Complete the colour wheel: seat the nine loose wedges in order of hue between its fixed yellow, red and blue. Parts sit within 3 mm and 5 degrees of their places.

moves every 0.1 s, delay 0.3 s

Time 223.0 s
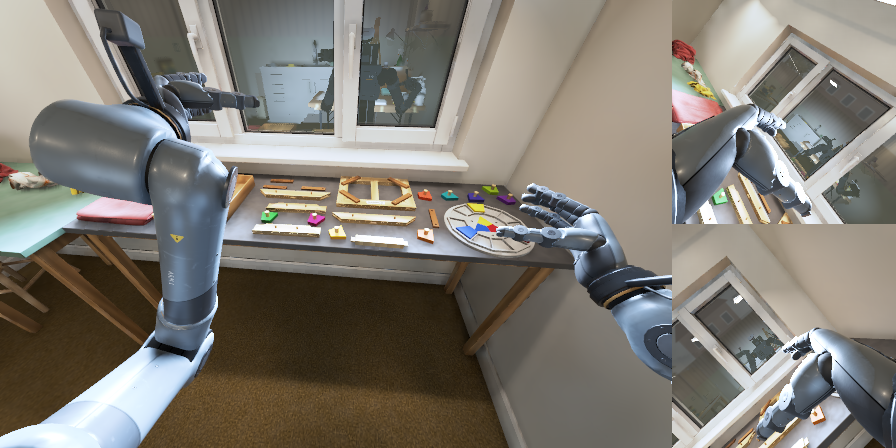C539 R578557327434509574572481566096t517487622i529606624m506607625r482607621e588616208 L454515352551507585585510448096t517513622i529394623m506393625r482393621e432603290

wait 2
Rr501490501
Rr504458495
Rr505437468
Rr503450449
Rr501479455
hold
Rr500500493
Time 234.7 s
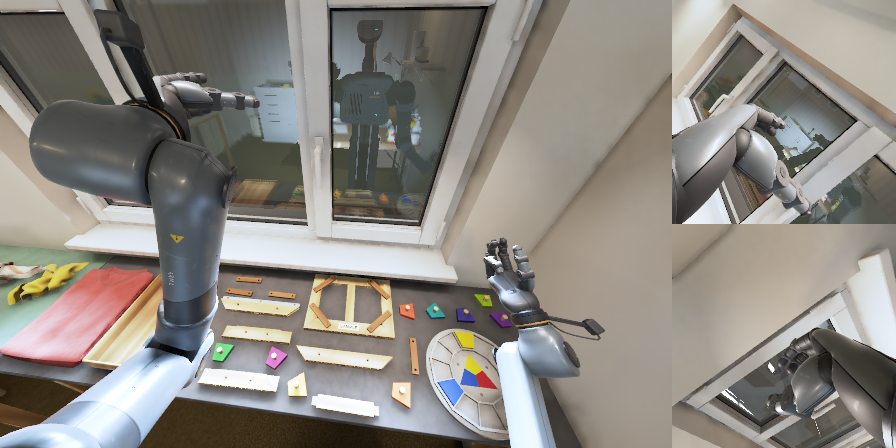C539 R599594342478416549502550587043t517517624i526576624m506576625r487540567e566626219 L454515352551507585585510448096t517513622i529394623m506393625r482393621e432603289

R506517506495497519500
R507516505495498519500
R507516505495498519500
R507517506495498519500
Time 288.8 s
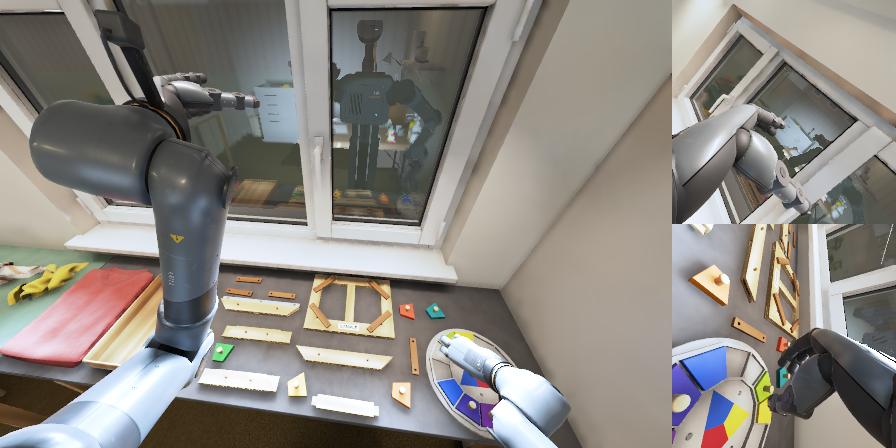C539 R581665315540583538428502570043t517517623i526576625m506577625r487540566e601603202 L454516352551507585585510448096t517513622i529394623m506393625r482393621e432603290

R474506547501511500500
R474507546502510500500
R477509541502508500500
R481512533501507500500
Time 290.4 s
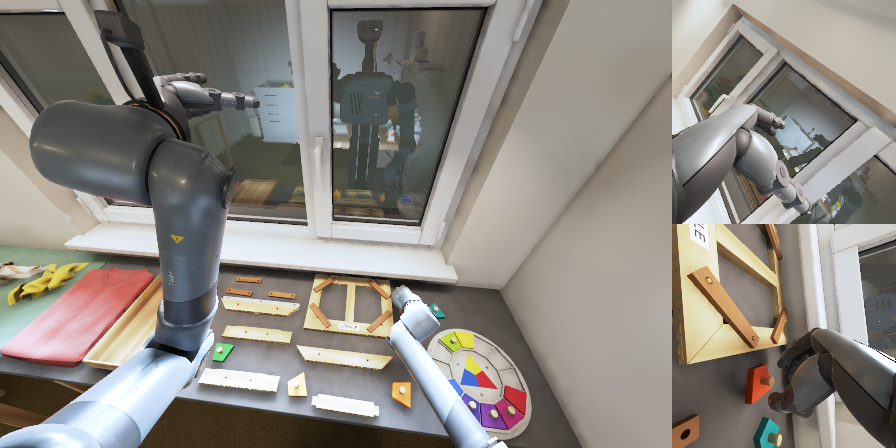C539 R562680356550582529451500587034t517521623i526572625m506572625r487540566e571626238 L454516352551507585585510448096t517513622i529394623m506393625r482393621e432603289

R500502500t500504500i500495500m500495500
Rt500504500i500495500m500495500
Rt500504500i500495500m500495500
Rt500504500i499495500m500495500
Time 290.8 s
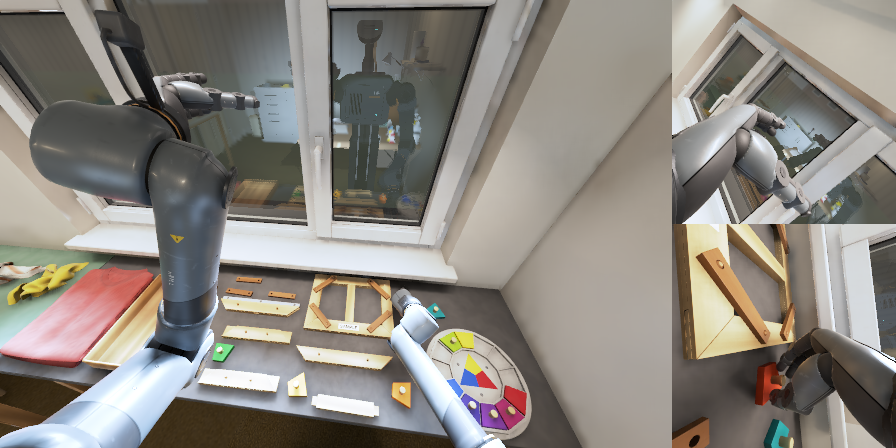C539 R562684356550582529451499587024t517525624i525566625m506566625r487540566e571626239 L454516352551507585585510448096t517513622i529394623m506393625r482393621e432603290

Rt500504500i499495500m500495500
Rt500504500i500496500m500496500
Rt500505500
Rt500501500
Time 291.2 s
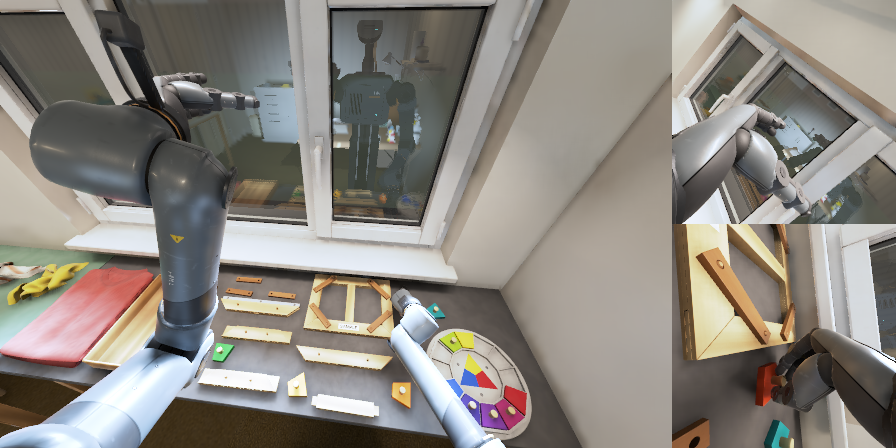C539 R562684356550582529451499587013t517530624i525560625m506560625r487540566e571626239 L454516352551507585585510448096t517513622i529394623m506393625r482393621e432603289

Rt501507498i500496499m500496498r500500499
Rt501513495i499492497m500493496r500500497
Rt502515495i499492497m500492496
Rr500500497
Rt502516495i499491497m500491497r500500497
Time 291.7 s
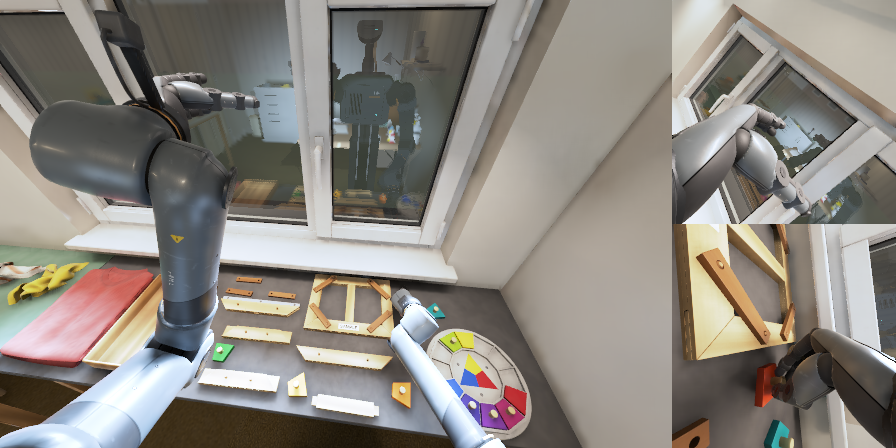C539 R562684356550582529451499587008t517533624i524557625m506558625r487540566e571626239 L454516352551507585585510448096t517513622i529394623m506393625r482393621e432603289

Rt502517495r500500497
R500498500r500500497
R500490500t502516495m500492496r500500497
R501479499t501513495i499492497m500493496
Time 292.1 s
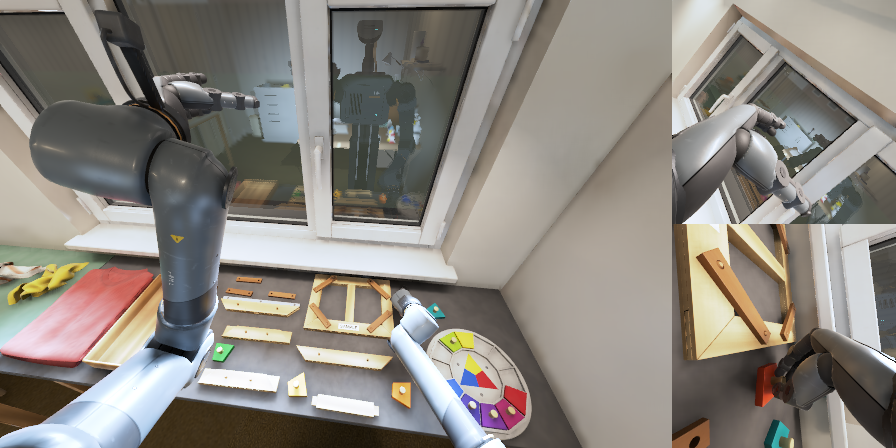C539 R562684356550582529451499587006t517533623i524556625m506556625r487540562e571626239 L454516352551507585585510448096t517513622i529394623m506393625r482393621e432603289

R506470494t501512496i499494498m500494497r500501498
R514467488t501511497m500495498
R525471479499500500500r500501499
R534478471499500499500r500501499
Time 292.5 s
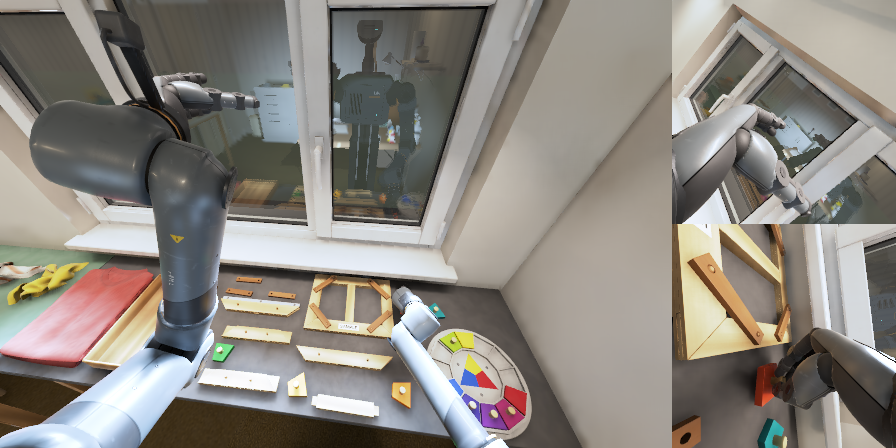C539 R563677356550582529451499587006t517533623i524556625m506556624r487540558e573626237 L454516352551507585585510448096t517513622i529394623m506393625r482393621e432603289

R539486466499500499500t501511497r500501499
R541491465499500499500t501510497i500495498r500501499
R541494464499500499500
R541497464499500499500t501509497r500501500
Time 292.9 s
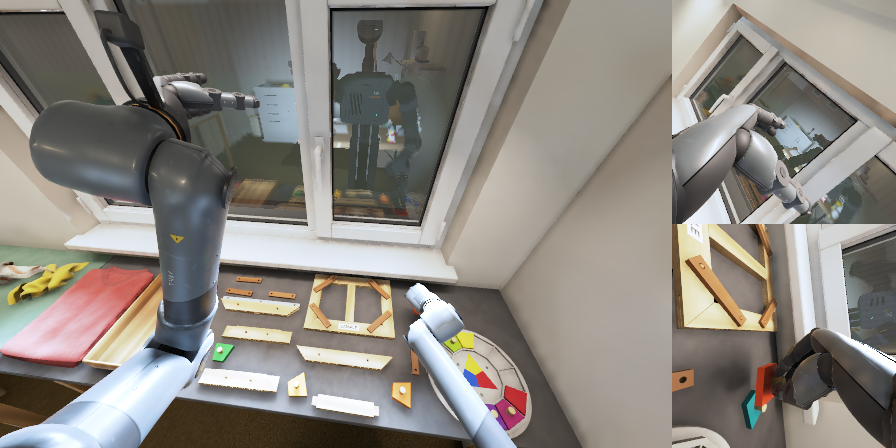C539 R574666346551582528451500587007t517533623i524556625m506557625r487542557e584622225 L454516352552507585585510448096t517513622i529394623m506393625r482393621e432603289

R541499464499500499500
R542501464499500498500
R542502465499500498500t501511497
R541504465499500499500t501513496i500494498m500494497
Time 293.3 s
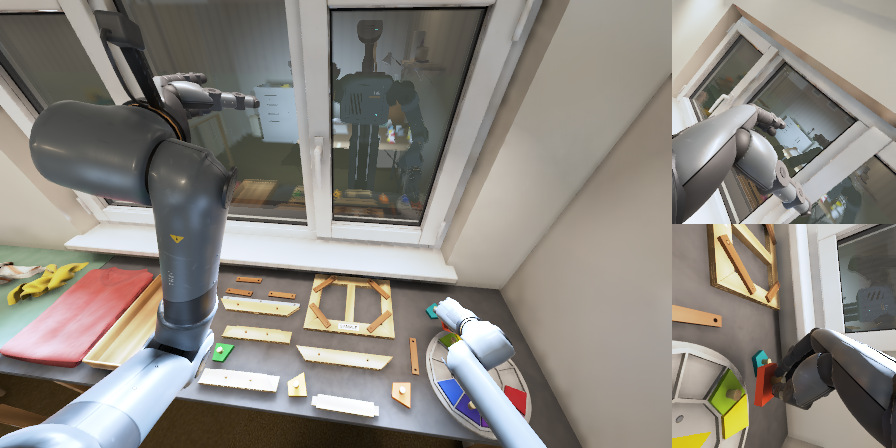C539 R592664331551581527451502587007t517533623i524556624m506557625r486543556e594613209 L454516352552507585585510448096t517513622i529394623m506393625r482393621e432603289

R541507465499500499500
R540510465498500499500
R535514470
R527518477499500499500
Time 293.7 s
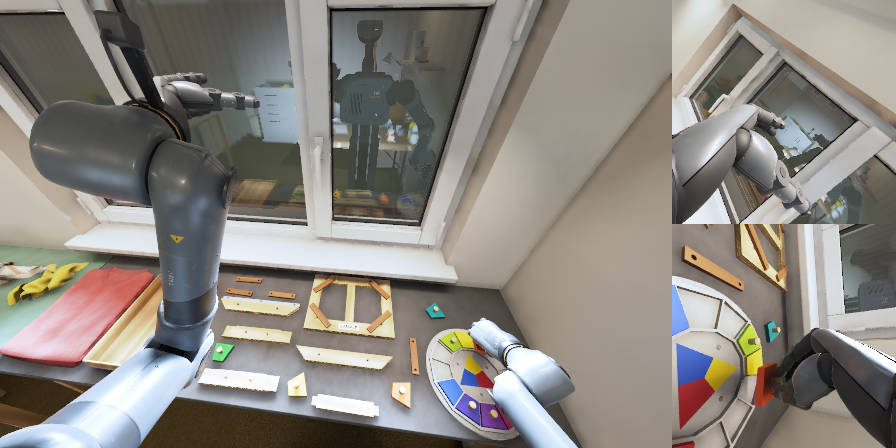C539 R610666315552581526451504587007t517533623i524556624m506556625r486543556e600601196 L454516352552507585585510448096t517513622i529394623m506393625r482393621e432603289

R516520487
R507517494
R501510498
hold
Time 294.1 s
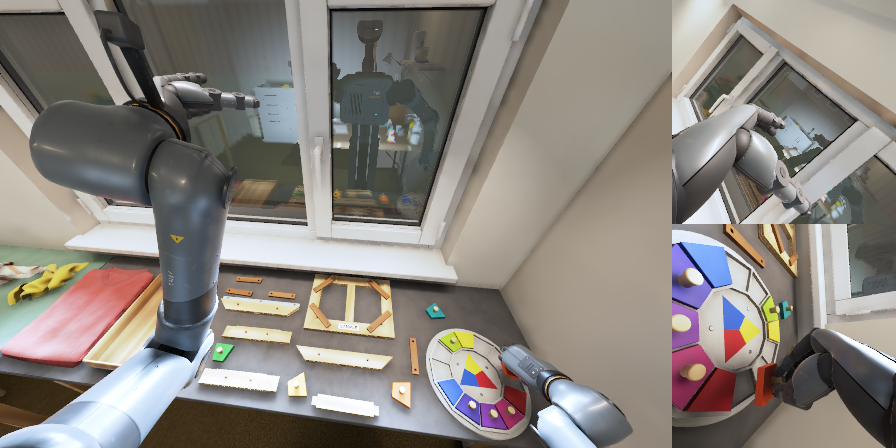C539 R623672304553581525450506587007t517533623i524556624m506556625r486543556e602595192 L454516352551507585585510448096t517513622i529394623m506393625r482393621e432603290

hold
hold
R501506501500499498500
R502511502499497497500
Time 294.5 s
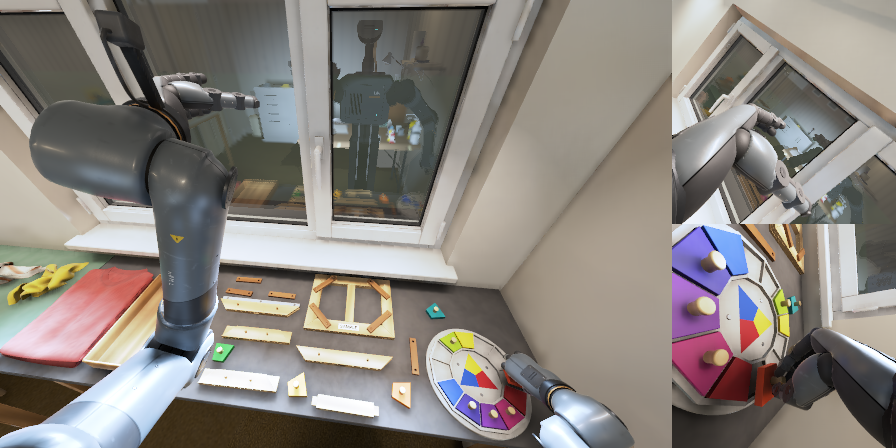C539 R624676303553581525450506587007t517533623i524556624m506556625r486543556e601597192 L454516352551507585585510448096t517513622i529394623m506393625r482393621e432603289

R502511502499498497500
R501507501
R497504500500500500500
R496501500
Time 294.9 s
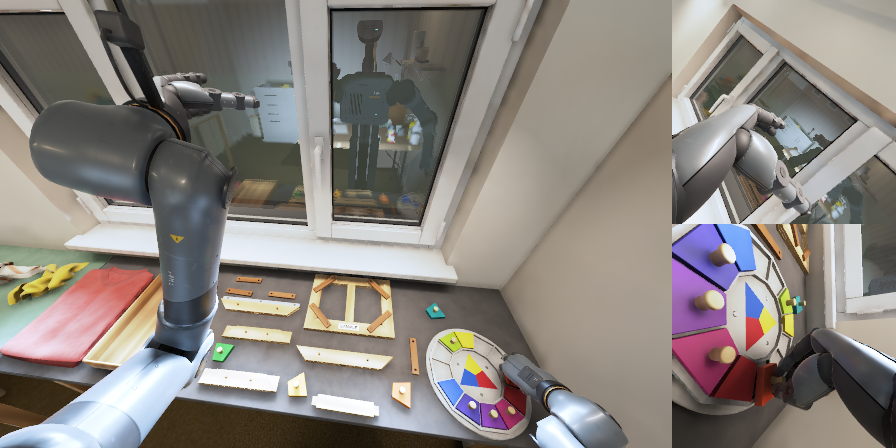C539 R625679303555579526448509585007t517533623i524556624m506556625r486543556e601599194 L454516352551507585585510448096t517513622i529394623m506393625r482393621e432603289

R495500500
R495501500500500501500
R498501500500500504500
R502501501501500506500
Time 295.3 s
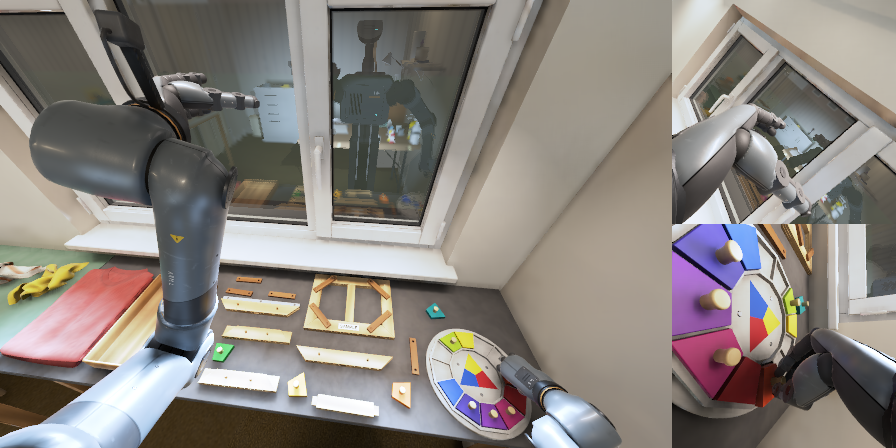C539 R623680304555579526448509585007t517533623i524556624m506556625r486543556e599600194 L454516352551507585585510448096t517513622i529394623m506393625r482393621e432603289

R504502501501500507500
R504503500501500506500
hold
R501500500500500501500
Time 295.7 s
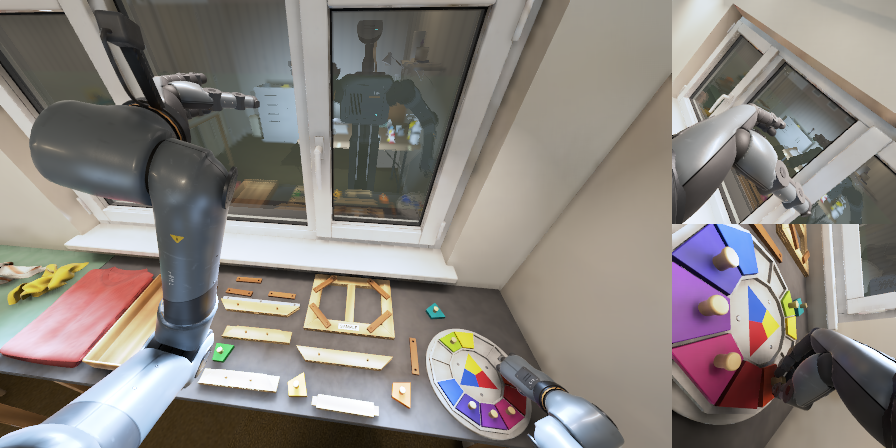C539 R623681304549583526448504585007t517533623i524556624m506556625r486543556e603597195 L454516352551507585585510448096t517513622i529394623m506393625r482393621e432603289

hold
hold
Rt501510497i500495498m500495498
R500500500t500503499i500498499m500498499
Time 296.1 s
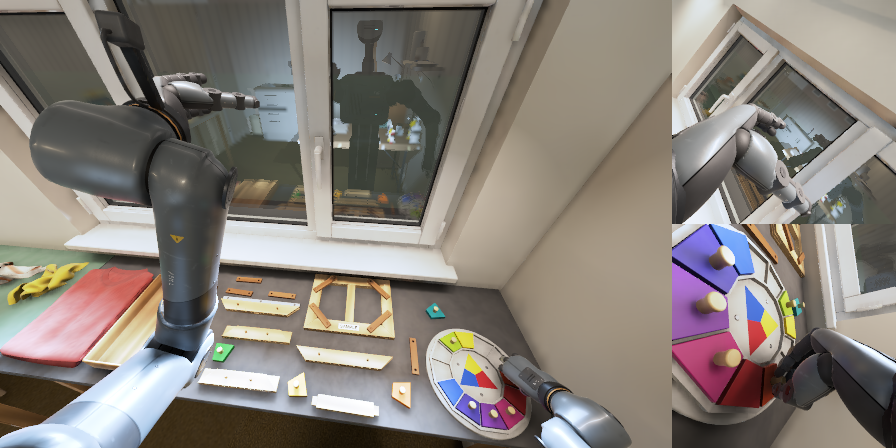C539 R624682303547584526448502585007t517533623i524556624m506556625r486543556e605596196 L454516352551507585585510448096t517513622i529394623m506393625r482393621e432603289

R500499500t500499500i500501500m500501500
R500498500t500499500i500501500m500501500
R500496500t500499500i500502500m500502500
R500495500t500498500i500503500m500502500
R500491500t500494500i501508500m500507500r500499502
R499486501t500489500i501512500m500513500r500499505
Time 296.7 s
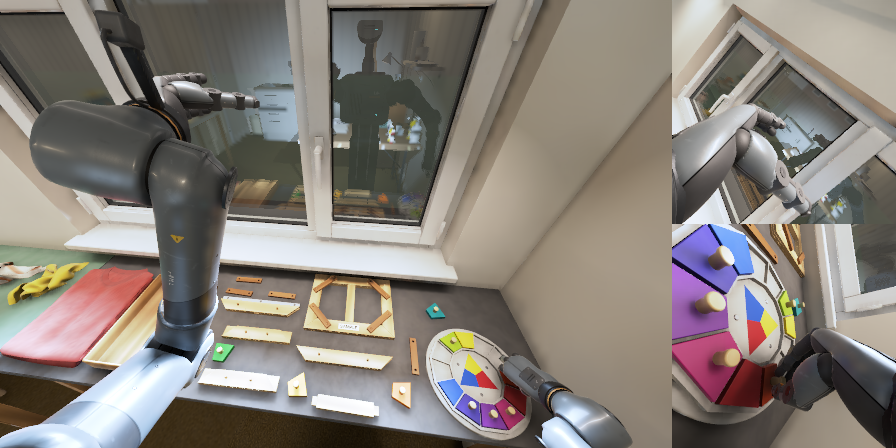C539 R624681303547584526448503585010t517531623i524558624m506558625r486543556e605595195 L454516352551507585585510448096t517513622i529394623m506393625r482393621e432603289

R496478505500502500500t500486500i501515500m500516500r500499505
R492473510500504500500t500491500r500499505
R483476522500509500500t500496500r500499505e484522504
R475482533500513499500i500502500r500499504
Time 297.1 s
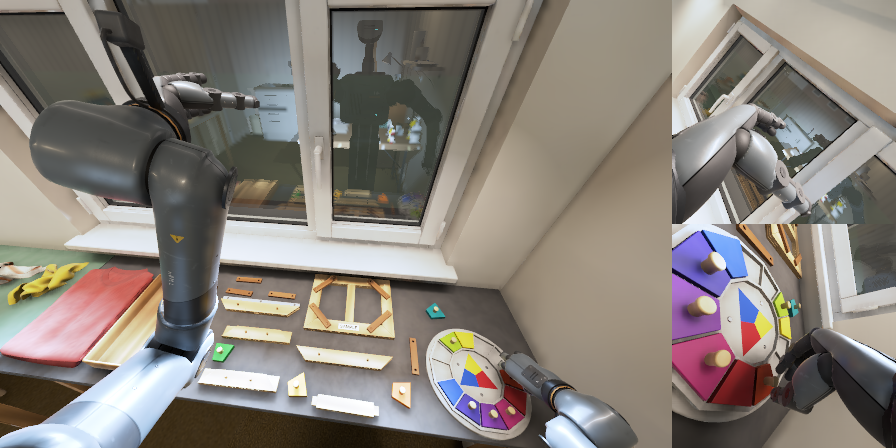C539 R624676304547584526448503586029t517523623i525568624m506568625r487542560e606593194 L454516352551507585585510448096t517513622i529394623m506393625r482393621e432603289

R469488540500516499500r500499503
R468493542500517499500
R468497542501517499500
R468499542501516499500
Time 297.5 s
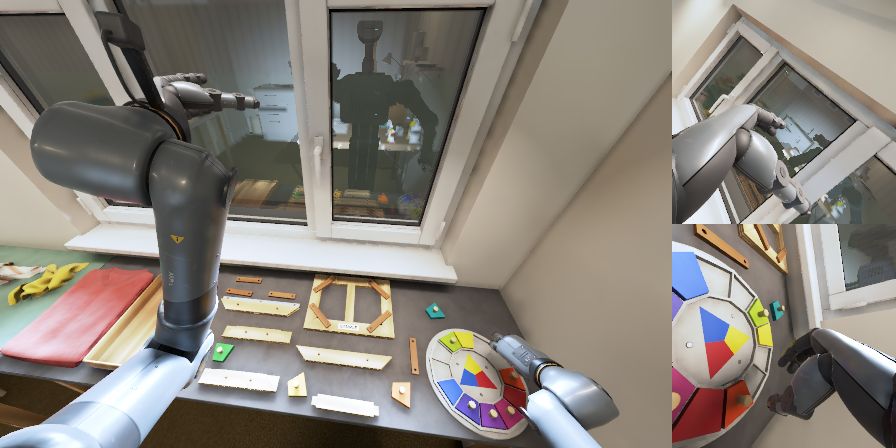C539 R616667315551584519461503592043t516516623i526576624m506577625r487541566e596607201 L454516352551507585585510448096t517513622i529394623m506393625r482393621e432603290

R468501542501516499500
R468503542501516499500
R468505542501516499500
R468507541501516499500e477506553
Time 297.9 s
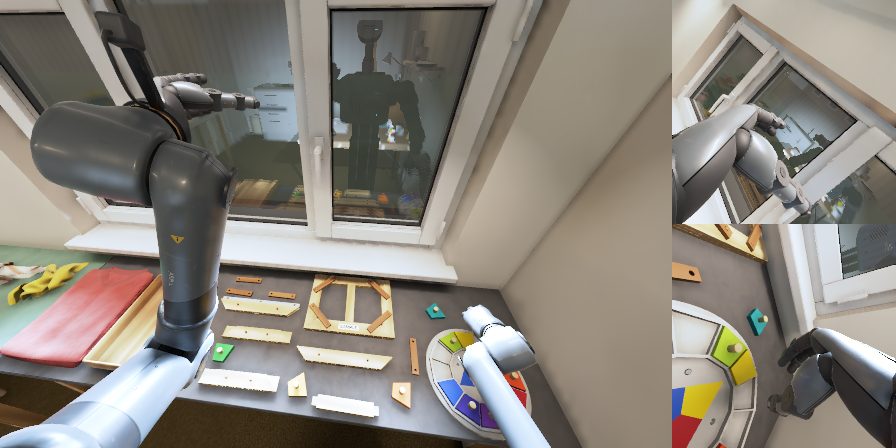C539 R603666332556583507486502599043t516516623i526576624m506577625r487540567e580623220 L454516352551507585585510448096t517513622i529394623m506393625r482393621e432603289

R473510536501514499500e489500548
R479513528501511500500e496496540
R487515517501507500500e502495526
R495514508501503500500e503497513
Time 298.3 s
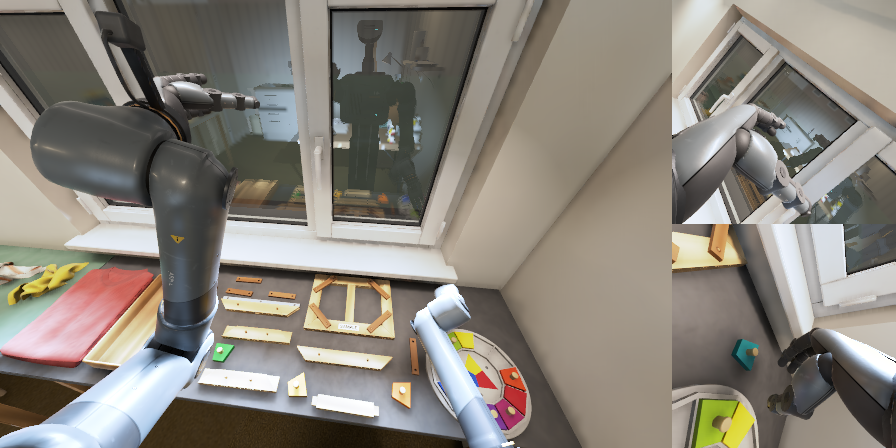C539 R589668349557582494510500600043t516517623i526576624m506577625r487540567e570626243 L454516352551507585585510448096t517513622i529394623m506393625r482393621e432603289

R499509502e502499504
hold
hold
hold
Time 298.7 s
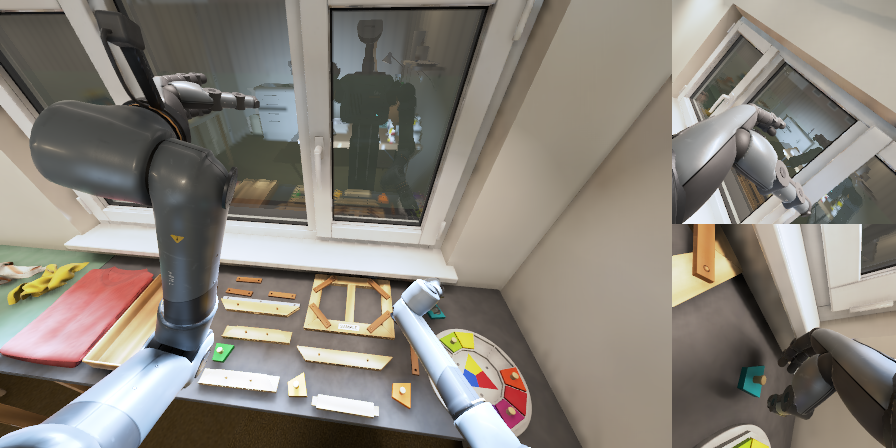C539 R585674356557582490519499598043t516517623i526576624m506577625r487540567e570625250 L454516352551507585585510448096t517513622i529394623m506393625r482393621e432603289

R504509501t500505500i500496500m500494500
R507517502
R507520501t500505500i500496500m500494500
R505519500t500504500i500496500m500494500
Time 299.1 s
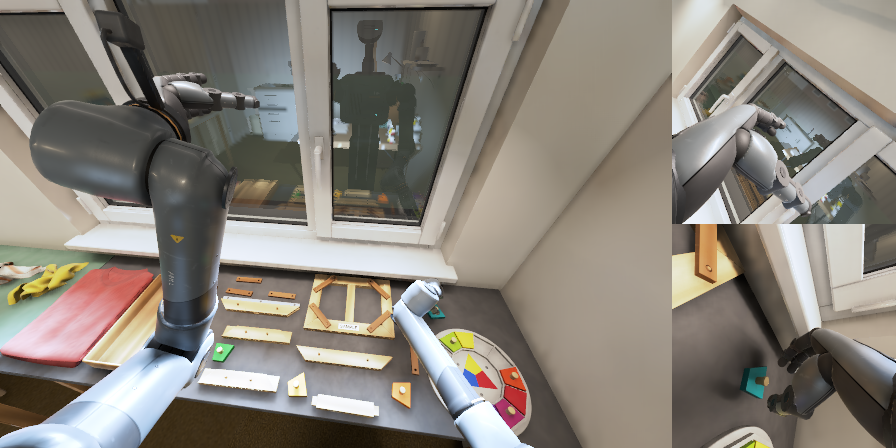C539 R585674356557582490518499598043t516517623i526576624m506577625r487540567e570625250 L454516352551507585585510448096t517513622i529394623m506393625r482393621e432603289

R503513499t500504500i500496500m500494500
R501506499t500504500i500496500m500494500
Rt500504500i500496500m500494499
Rt500504500i500496500m500494499
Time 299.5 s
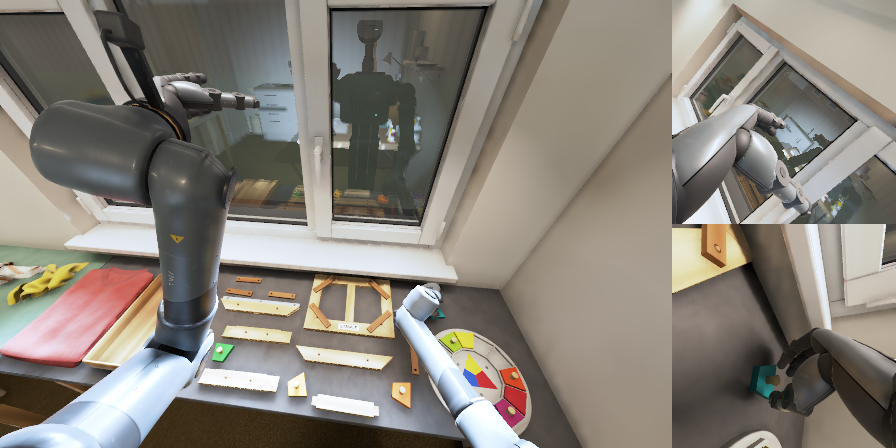C539 R587683356557582490518499598030t517523624i526570624m506568625r487540567e570624251 L454516352551507585585510448096t517513622i529394623m506393625r482393621e432603289

R501500500t500504500i500496500m500495500
Rt500504500i500496500m500496500
R500500500t500505500i500496500m500497500
Rt500505500i500496500
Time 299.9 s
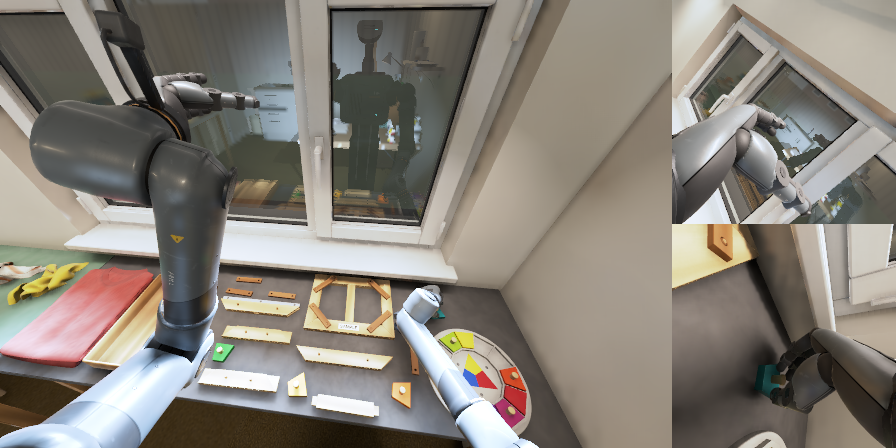C539 R587683356557582490518499598019t517527624i525565624m506561624r487540567e570624251 L454516352551507585585510448096t517513622i529394623m506393625r482393621e432603289

Rt500505500i500496500
Rt500501500i500499500
Rt501507498i500498499m500496499r500500499
Rt502513495i500494498m500493497r500500497
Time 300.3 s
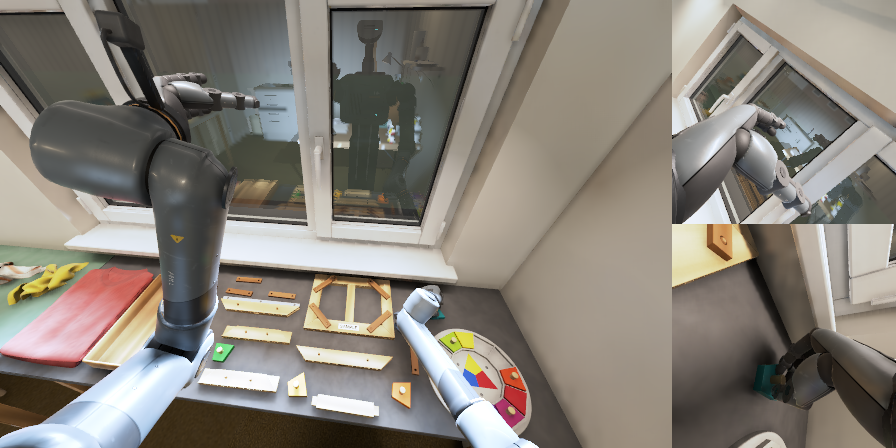C539 R588683356557582490518499598010t517532624i525561625m506557625r487540567e570624251 L454516352551507585585510448096t517513622i529394623m506393625r482393621e432603289

Rt502517494i499492497m500492496
Rt502515495r500500497
Rt501510497m500496498r500500497
Rm500497499r500500497
